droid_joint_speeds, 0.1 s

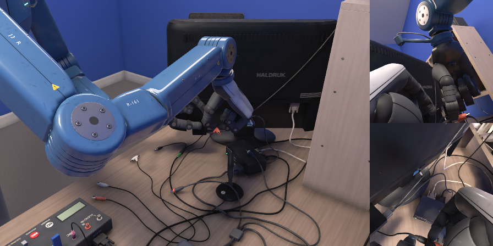R joints 44 31 -57 96 45 -81 48, 697 -90 133, -36 10 -93, 93 11 -35, 0, tips 24 50 155, 27 74 155, 9 64 89, -15 61 79, -31 59 72. L joints 11 16 -63 100 -80 -65 103, 650 -56 162, 86 -9 -50, -51 -17 -84, 10, tips 21 -45 177, 22 -91 179, 9 -62 105, -14 -57 94, -30 -55 85. Torso joints 507. Camera 480 -973 659, 12 87 -48, 99 -13 0

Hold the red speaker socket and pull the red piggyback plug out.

[0.00, 0.02, 0.00, 0.00, 0.02, 0.06, -0.11, 1.00, 0.000, 0.000, 0.000, 0.000, 0.000, 0.000, 0.000, 0.000, 0.000, 0.000, 0.000, 0.000, 0.000, 0.000, 0.000, 0.01, 0.00, 0.01, -0.02, 0.00, 0.01, 0.01, 0.93, 0.000, 0.000, 0.000, 0.000, 0.000, 0.000, 0.000, 0.000, 0.000, 0.000, 0.000, 0.000, 0.000, 0.000, 0.000, 0.000]
